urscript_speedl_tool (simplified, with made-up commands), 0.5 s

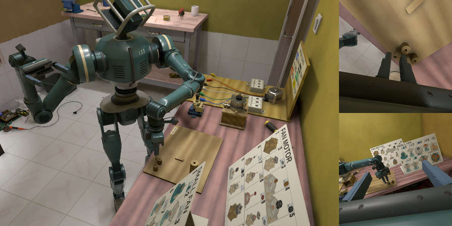R -427 424 826, 84 7 -53, -53 2 -85, 110. L -39 735 766, 0 100 0, 22 0 -98, 19. Base. Camera 804, 2 57 82, 100 -3 0

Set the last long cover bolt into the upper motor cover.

right: speedl(in_tool([0.000, 0.000, 0.000, 0.00, 0.00, 0.00]), a=5)
right: rq_move(0)
left: speedl(in_tool([0.000, 0.000, 0.008, 0.00, 0.00, 0.00]), a=5)
left: rq_move(236)
set_base([0.000, 0.000, 0.000])
